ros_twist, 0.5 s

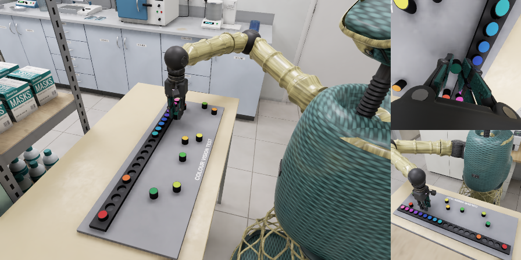R 633 -158 927, 0 0 -100, 100 6 0, 22. Camera 315 646 1486, 22 -77 -60, -95 -31 4

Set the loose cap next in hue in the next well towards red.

twist: {linear: {x: 0.046, y: 0.199, z: 0.029}, angular: {x: 0.00, y: 0.00, z: 0.00}}
gripper: {position: 0.000}
